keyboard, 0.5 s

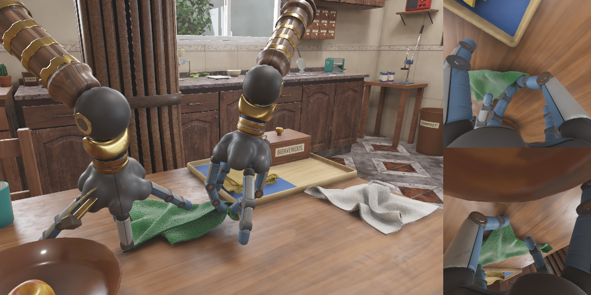R -210 358 561, -10 94 33, -42 -34 84, 55, tips 0 -36 178, 145 0 158, 0 39 179, -146 0 158. L 15 342 621, -25 97 -5, 94 25 23, 5, tips 0 12 175, 116 0 177, 1 -13 175, -116 0 177. Base. Camera 389, 0 30 95, 100 0 0

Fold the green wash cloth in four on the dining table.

R> d12 f1 s10 e9 z3 middle 0 -1 0 L> x5
